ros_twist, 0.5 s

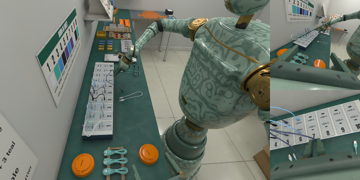R 493 -353 107, 56 -3 -83, -5 -100 0, 14. L 408 312 227, 22 -95 -21, -97 -23 -1, 110. Base. Camera 532 495 717, -17 -73 -66, -99 15 9

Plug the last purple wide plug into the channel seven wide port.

right_twist: {linear: {x: 0.210, y: 0.000, z: -0.026}, angular: {x: 0.01, y: 0.05, z: 0.00}}
right_gripper: {position: 0.000}
left_twist: {linear: {x: 0.000, y: 0.000, z: 0.000}, angular: {x: 0.00, y: 0.00, z: 0.00}}
left_gripper: {position: 0.110}
cmd_vel: {linear: {x: 0.000, y: 0.000}, angular: {z: 0.000}}
